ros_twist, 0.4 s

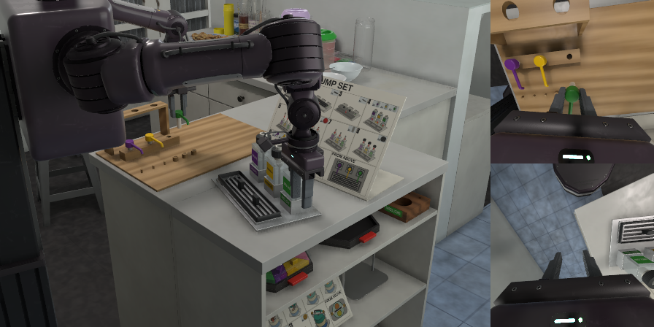R 490 -155 160, 0 0 -100, 4 100 0, 40. L 448 537 139, 0 4 -100, 100 8 0, 26. Base. Camera -101 -1121 783, 38 82 -43, 90 -43 -1

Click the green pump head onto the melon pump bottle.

right_twist: {linear: {x: 0.000, y: 0.000, z: 0.000}, angular: {x: 0.00, y: 0.00, z: 0.00}}
right_gripper: {position: 0.040}
left_twist: {linear: {x: 0.074, y: -0.250, z: 0.049}, angular: {x: -0.03, y: 0.01, z: -0.84}}
left_gripper: {position: 0.000}
cmd_vel: {linear: {x: 0.000, y: 0.000}, angular: {z: 0.000}}
